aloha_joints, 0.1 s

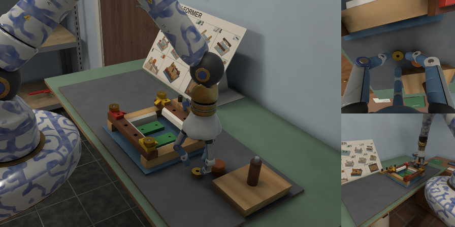R joints 0 40 -34 109 33 41 -13, 455 -202 53, 0 -1 -100, 76 -65 0, 39, tips 0 -28 147, 24 13 146, -24 13 147. Torso joints 581. Base. Camera 1 -744 609, 48 71 -51, 84 -54 3
[0.000, 0.703, -0.596, 1.901, 0.570, 0.711, -0.223, 0.27, 0.000, -0.028, 0.147, 0.024, 0.013, 0.146, -0.024, 0.013, 0.147, 0.581, 0.000, 0.000, 0.000]

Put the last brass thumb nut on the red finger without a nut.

[0.001, 0.704, -0.593, 1.906, 0.574, 0.702, -0.226, 0.28, 0.000, -0.028, 0.147, 0.024, 0.013, 0.146, -0.024, 0.014, 0.146, 0.581, 0.000, 0.000, 0.000]
